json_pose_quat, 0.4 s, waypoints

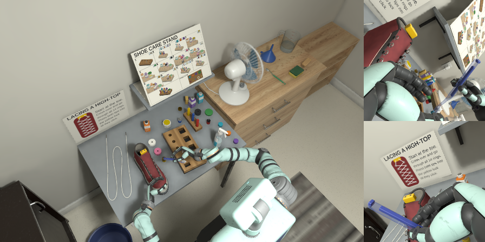R 523 -13 232, 16 93 -33, 97 -20 -11, 5, tips 12 28 105, 18 45 105, 4 47 106. L 471 93 186, -12 -96 26, -95 18 25, 28, tips 13 -19 105, 18 -60 106, 3 -59 105. Base. Camera 42 364 1505, 42 -36 -83, -62 -78 3
{"right": {"position": [0.523, -0.013, 0.232], "rotation": [0.398, -0.653, -0.489, -0.419], "gripper": 0.005, "thumb": [0.012, 0.028, 0.105], "index": [0.018, 0.045, 0.105], "middle": [0.004, 0.047, 0.106]}, "left": {"position": [0.471, 0.093, 0.186], "rotation": [0.657, 0.460, -0.400, 0.443], "gripper": 0.028, "thumb": [0.013, -0.019, 0.105], "index": [0.018, -0.060, 0.106], "middle": [0.003, -0.059, 0.105]}, "base": [0.000, 0.000, 0.000]}

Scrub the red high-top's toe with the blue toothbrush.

{"right": {"position": [0.495, 0.016, 0.232], "rotation": [0.479, -0.608, -0.401, -0.490], "gripper": 0.000, "thumb": [0.016, 0.048, 0.097], "index": [0.017, 0.035, 0.100], "middle": [0.004, 0.040, 0.102]}, "left": {"position": [0.469, 0.084, 0.188], "rotation": [0.657, 0.461, -0.401, 0.442], "gripper": 0.029, "index": [0.018, -0.060, 0.105], "middle": [0.003, -0.060, 0.105]}}
